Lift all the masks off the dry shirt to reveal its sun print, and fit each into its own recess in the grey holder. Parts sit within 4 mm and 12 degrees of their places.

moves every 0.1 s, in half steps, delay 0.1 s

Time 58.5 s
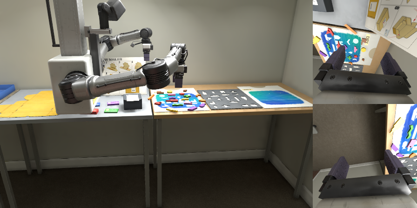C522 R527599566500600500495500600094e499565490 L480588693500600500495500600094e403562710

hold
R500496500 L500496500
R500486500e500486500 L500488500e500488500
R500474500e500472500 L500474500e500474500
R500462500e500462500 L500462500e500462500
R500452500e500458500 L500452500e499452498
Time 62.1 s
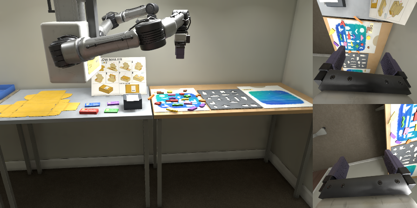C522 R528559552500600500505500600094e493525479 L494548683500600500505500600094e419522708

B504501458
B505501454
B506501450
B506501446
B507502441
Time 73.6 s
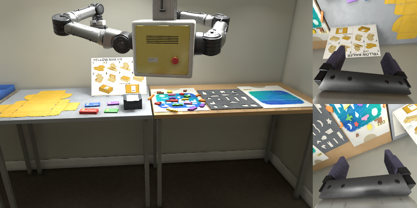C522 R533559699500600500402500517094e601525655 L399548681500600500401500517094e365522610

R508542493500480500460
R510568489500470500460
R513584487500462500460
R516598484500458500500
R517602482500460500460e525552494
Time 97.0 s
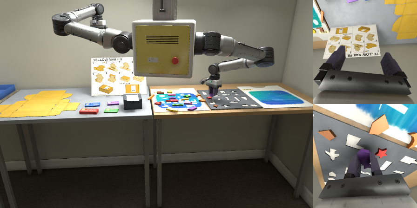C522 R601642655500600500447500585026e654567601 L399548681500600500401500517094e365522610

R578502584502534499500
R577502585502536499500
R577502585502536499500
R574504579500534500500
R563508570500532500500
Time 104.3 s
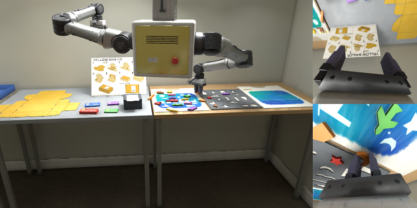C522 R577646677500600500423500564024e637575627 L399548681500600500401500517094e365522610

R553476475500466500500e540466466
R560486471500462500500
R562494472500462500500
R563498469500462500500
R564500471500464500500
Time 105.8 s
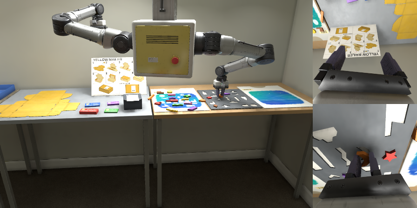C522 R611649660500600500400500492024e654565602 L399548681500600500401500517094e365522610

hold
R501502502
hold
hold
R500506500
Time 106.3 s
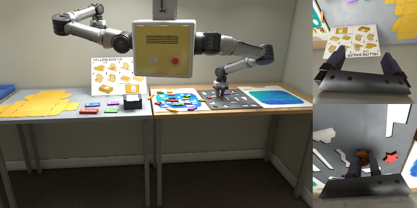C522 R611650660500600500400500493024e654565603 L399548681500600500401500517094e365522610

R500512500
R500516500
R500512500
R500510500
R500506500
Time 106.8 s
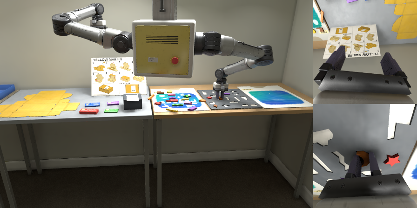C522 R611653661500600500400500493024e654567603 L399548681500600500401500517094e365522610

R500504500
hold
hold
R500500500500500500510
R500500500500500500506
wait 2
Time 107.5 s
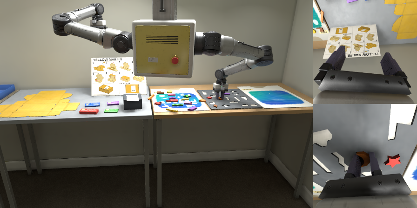C522 R611653661500600500400500493033e654567603 L399548681500600500401500517094e365522610

hold
hold
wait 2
R500484500
R497468502
R482460509
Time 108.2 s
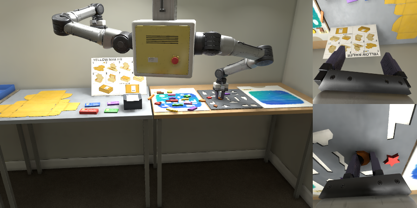C522 R611650661500600500400500493030e654566603 L399548681500600500401500517094e365522610

R460460515500502500535
R432468522
R410476529e468504564
R399486533
R395492535
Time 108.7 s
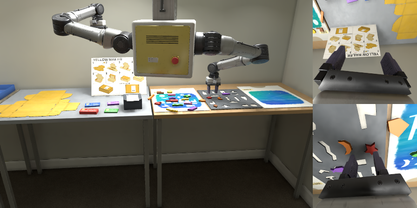C522 R593643667500600500400500493052e648566615 L399548681500600500401500517094e365522610

R392498535500502500500
R391500536
R391500536e429516576
R392500535
R393500536500502500500
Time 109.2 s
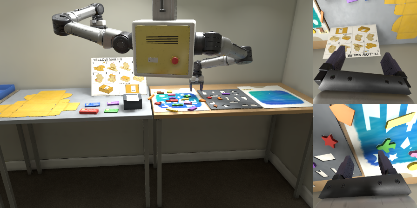C522 R565643676500600500400500494065e630571635 L399548681500600500401500517094e365522610

R393500536
R392500535
R392500535e407512551
R392500535e404510546
R392500535501502502500e401508541
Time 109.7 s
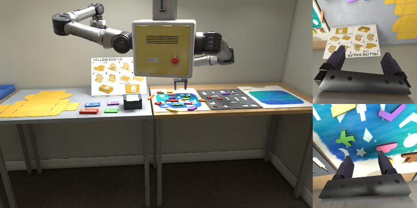C522 R537643686501600500400501495065e606576649 L399548681500600500401500517094e365522610

R392500535e398506536
R395502535
R401504534
R413508527500502500500
R437512519
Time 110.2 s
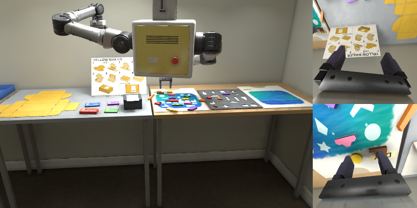C522 R510643694500600500400500497065e580578656 L399548681500600500401500517094e365522610

R459518513
R482522509
R497524502
R502520499
R502512499
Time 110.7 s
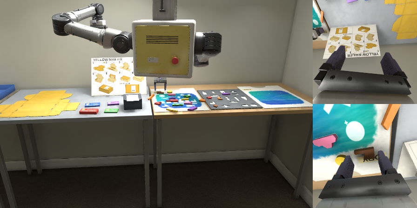C522 R505648696500600500400500497065e572581655 L399548681500600500401500517094e365522610

hold
R501502502
hold
hold
R500510500
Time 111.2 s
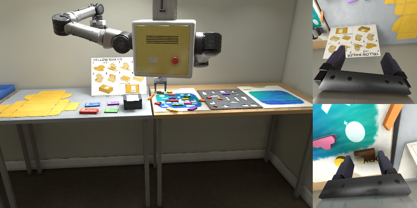C522 R505649696500600500400500497065e572582655 L399548681500600500401500517094e365522610

R500520500
R499522498
R499514498
R500506500
R501502502
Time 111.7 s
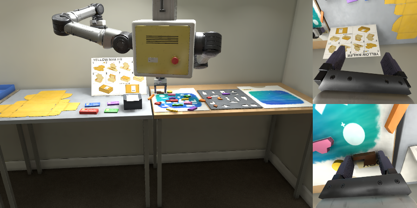C522 R505653696500600500400500497065e571584654 L399548681500600500401500517094e365522610

R500500500500500500485
hold
hold
hold
hold
hold
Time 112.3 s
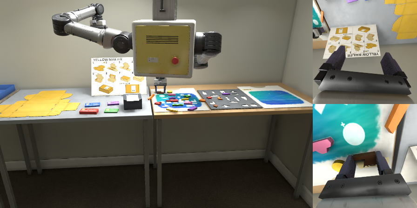C522 R505653696500600500400500497054e571584654 L399548681500600500401500517094e365522610

hold
hold
R500484500500500500504
R502468499500498500500e511478510
R515460493500490500500
R532462483500480500500
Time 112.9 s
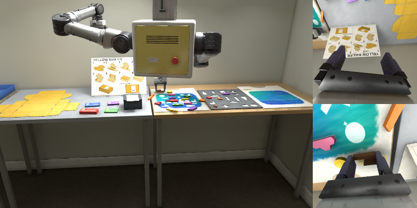C522 R506648695500600500400500494054e574580655 L399548681500600500401500517094e365522610

R554468470500470500500
R569476459500464500500
R578486455500460500500
R582494453497460499500e588480484
R582498450497460499500
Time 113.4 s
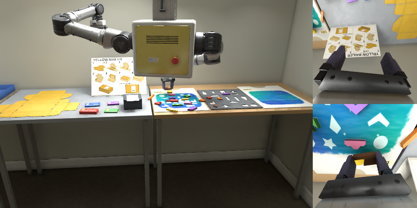C522 R523642685500600500407500463053e596576653 L399548681500600500402500517094e365522610

R582500450500460500500
R582502450500460500500
R582502450499460498500
R583500452499460498500e579476464
R583500452500460500500
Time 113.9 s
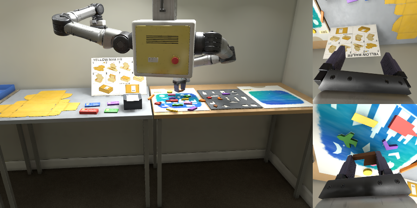C522 R545643672500600500426500432053e617571645 L399548681500600500401500517094e365522610

R583500452498460501500
R582500450497460499500
R581500451499460498500
R582500453500460500500
R585500451500460500500e565472437
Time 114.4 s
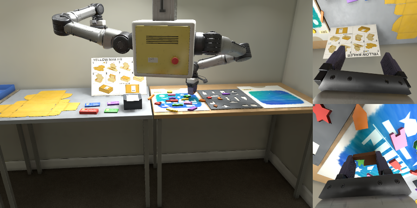C522 R566642660500600500456500410053e636566631 L399548681500600500401500517094e365522610

R585500451500460500500e563468434
R583500452500460500500
R579502453500460500500
R574506456500460500500
R567510460499462498500
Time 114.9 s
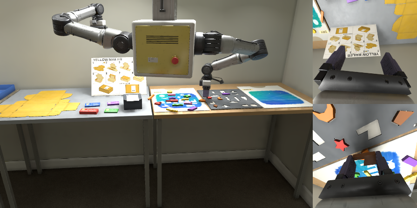C522 R587643647500600500490500400053e651559612 L399548681500600500401500517094e365522610

R550516470499468498500
R531520481500476500500
R514524492500488500500
R506524499
R501518502
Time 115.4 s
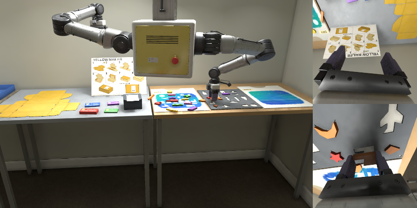C522 R595648642500600500508500400053e654559605 L399548681500600500401500517094e365522610

R498512501500500500500
hold
R500502500
hold
hold
R500506500
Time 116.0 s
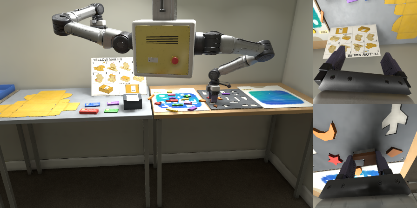C522 R595650642500600500508500400053e654560606 L399548681500600500401500517094e365522610

R500514500
R499516498
R500512500
R500508500
R500508500e497500507
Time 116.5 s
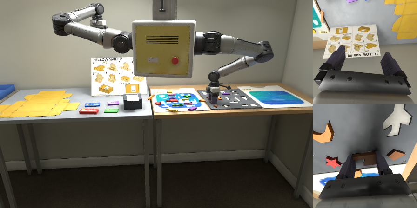C522 R595653642500600500508500400053e653562607 L399548681500600500401500517094e365522610

Re499496505
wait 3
R500500500500500500510
R500500500500500500507
hold
hold
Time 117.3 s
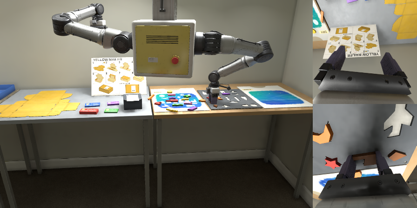C522 R595653642500600500508500400053e653561607 L399548681500600500401500517094e365522610

hold
hold
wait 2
R500484500
R497468499500500500482
R486460499500504500500
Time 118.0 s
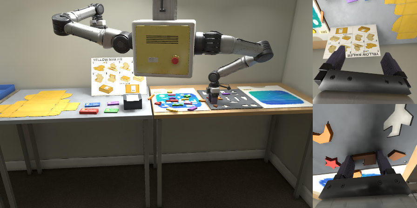C522 R595651642500600500508500400060e654560607 L399548681500600500401500517094e365522610

R466462497500506500500
R440468497500508500500
R422476495500510500500
R413488494500512500500
R409494492500512500500e452522571
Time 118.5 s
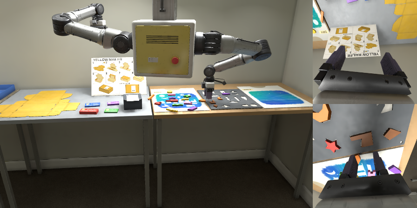C522 R582643641500600500501500400042e649562616 L399548681500600500401500517094e365522610

R406500491500510500500
R407500493500510500500
R414504493498512501500
R426508493498512501500
R446514495500508500500
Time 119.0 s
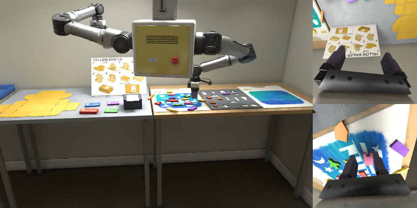C522 R558643640500600500491500400042e633570632 L399548681500600500401500517094e365522610

R464518498501506502500
R483522499
R497522499500502500500
R502518499
R500514500
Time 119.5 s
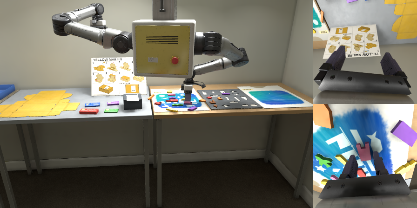C522 R552648639500600500487500401042e629575634 L399548681500600500401500517094e365522610

hold
hold
hold
R500510500
R500520500
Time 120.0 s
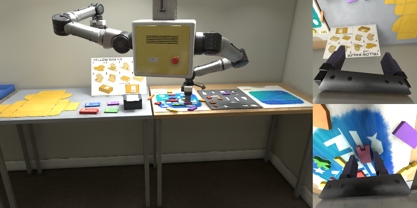C522 R552650639500600500487500401042e628576634 L399548681500600500401500517094e365522610

R500522500
R500514500
R500506500
R500502500
R500500500500498500485
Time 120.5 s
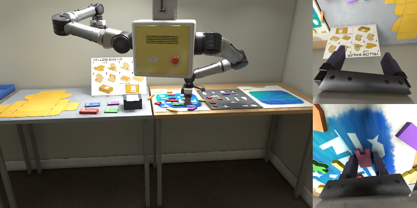C522 R552653639500600500487500401042e628578634 L399548681500600500401500517094e365522610

hold
R498500501500500500500
hold
R500500500
hold
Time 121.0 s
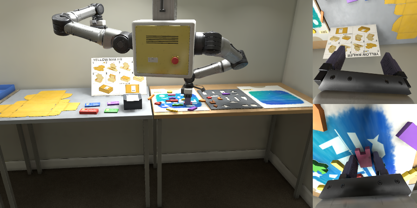C522 R551653639500600500487500401042e628578634 L399548681500600500401500517094e365522610

hold
hold
hold
hold
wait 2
R500484500500500500504
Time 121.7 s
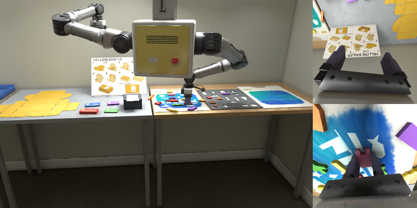C522 R552653639500600500487500401032e628578634 L399548681500600500401500517094e365522610

R502468503500502500500
R514460512500508500500e516470500
R529462525500518500500e527466491
R548468541500528500500e539464479
R563476553500534500500e542466470
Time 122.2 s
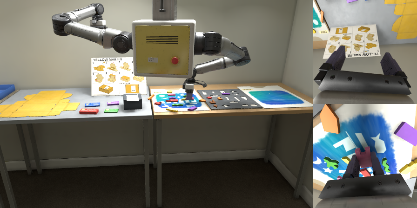C522 R557645644500600500476500403031e633571632 L399548681500600500401500517094e365522610

R571486560500536500500
R576492564500538500500
R576498564500538500500
R577500566500536500500
R574500565500536500500
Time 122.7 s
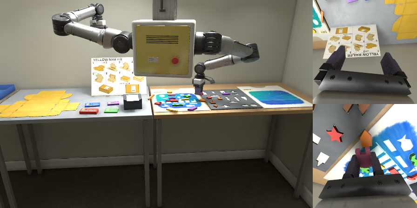C522 R574643659500600500448500415031e641566625 L399548681500600500401500517094e365522610

R575500567502536499500
R576500564502538499500
R576500564500538500500e507488496
R576500564500536500500
R575498567502536499500
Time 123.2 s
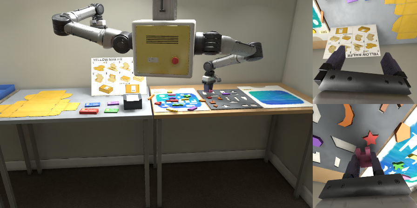C522 R596643677499600500421499439031e645563621 L399548681500600500401500517094e365522610

R576500564502536499500
R576500564500536500500
R576502564500538500500
R574502565502538499500
R568506559501536497500
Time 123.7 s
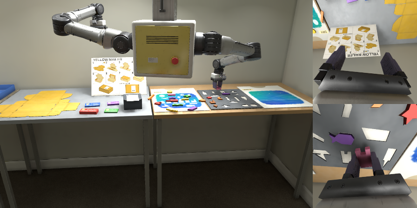C522 R614643693499600500406499466031e644564623 L399548681500600500401500517094e365522610

R560508553499534498500e474506530
R544514539500530500500
R530518526502522499500
R513524511
R504526502
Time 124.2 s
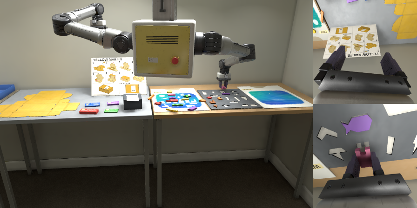C522 R627647703500600500400500491031e637568629 L399548681500600500401500517094e365522610

R500520500500500500500
R500512500
hold
R500502500
hold
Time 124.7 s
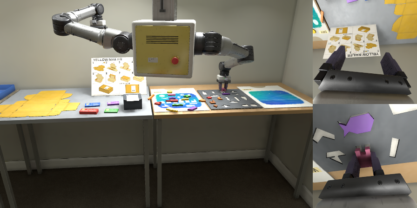C522 R627650703500600500400500491031e636569629 L399548681500600500401500517094e365522610

hold
R498506501
R499512503500502500500
R500514500
R500512500
R500510500
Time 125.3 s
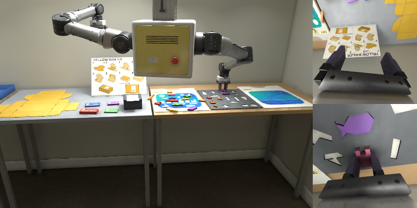C522 R627652703500600500400500492031e635571630 L399548681500600500401500517094e365522610

R500508500
R500504500
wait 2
R500500500500500500510
R500500500500500500507
hold
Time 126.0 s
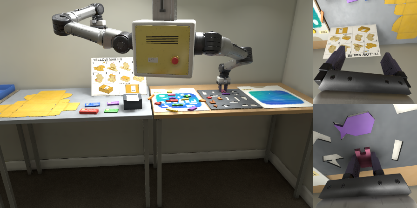C522 R627653703500600500400500492032e635572630 L399548681500600500401500517094e365522610

hold
hold
hold
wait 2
R500484500
R497468499500498500500
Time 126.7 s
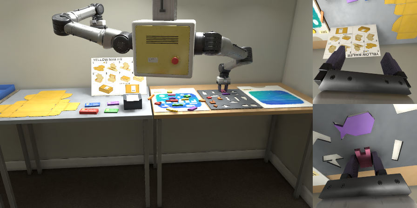C522 R627653703500600500400500492038e635572630 L399548681500600500401500517094e365522610

R481458492500490500500
R459460483500482500512
R431468471500472500500e516472492
R412478462500466500500
R399486456500462500500
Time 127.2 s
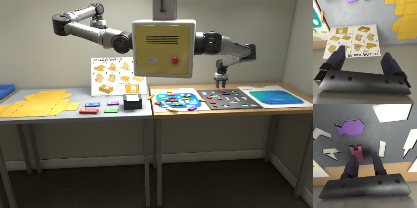C522 R619644700500600500402500480038e639566628 L399548681500600500401500517094e365522610

R395494454498462501500
R392498453498462501500
R390500454500462500500e484500519
R388502453500462500500e478500525
R390500454498462501500e471506529
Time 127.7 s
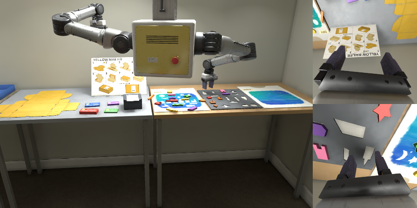C522 R589642687500600501416501445050e637564631 L399548681500600500401500517094e365522610

R390500454498464501500e466508532
R393502455500464500500
R401506457500462500500
R412510462498462501500
R434514472498470501500
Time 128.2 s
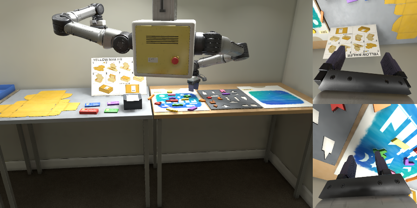C522 R561643676500600500439500420050e627568639 L399548681500600500401500517094e365522610

R459516483500480500500
R483520491500490500500
R493524497
R500520500
R500512500
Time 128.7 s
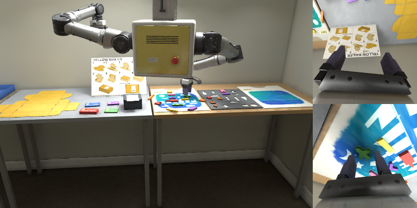C522 R553648672500600500450500413050e622572641 L399548681500600500401500517094e365522610

hold
R501502502
hold
R500500500
R500500500
